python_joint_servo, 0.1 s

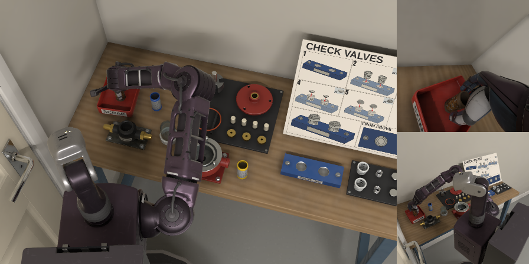R joints 114 14 -125 95 72 -45 78, 563 29 52, 0 0 -100, 97 26 0, 48, tips 12 9 104, 18 69 106, 3 69 105, -11 67 102, -23 70 92. Torso joints 542. Base. Camera -413 -265 1425, 51 3 -86, -2 -100 -4
arm.servo_j([1.988, 0.251, -2.174, 1.650, 1.261, -0.793, 1.353])
arm.gripper.move(0.048)
arm.move_thumb(0.012, 0.009, 0.104)
arm.move_index(0.018, 0.069, 0.106)
arm.move_middle(0.003, 0.069, 0.105)
arm.move_ring(-0.011, 0.067, 0.102)
arm.move_little(-0.023, 0.070, 0.092)
torso.move(0.542)
base.move(0.000, 0.000, 0.000)

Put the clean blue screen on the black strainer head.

arm.move_thumb(0.012, 0.010, 0.104)
arm.move_index(0.018, 0.070, 0.105)
arm.move_middle(0.003, 0.070, 0.106)
arm.move_ring(-0.011, 0.069, 0.102)
arm.move_little(-0.023, 0.071, 0.092)
